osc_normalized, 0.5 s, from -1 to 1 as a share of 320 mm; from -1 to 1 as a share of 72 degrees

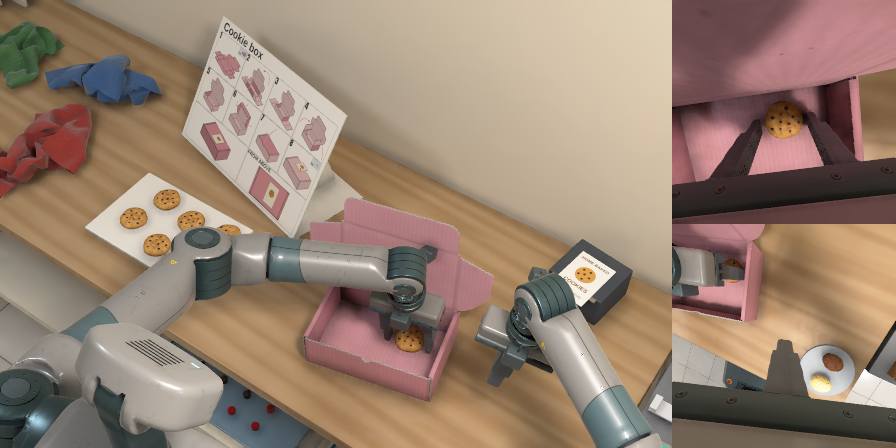R 588 -266 168, 6 21 -98, 10 -97 -20, 0. L 692 -66 17, 17 1 -99, 9 -100 0, 69. Base. Camera -335 -474 1581, 58 32 -75, 46 -89 -2

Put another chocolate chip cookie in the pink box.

[0.000, 0.000, 0.000, 0.000, 0.000, 0.000, 0.99, 0.000, 0.005, 0.059, 0.000, 0.000, 0.000, -0.08, 0.000, 0.000, 0.000]
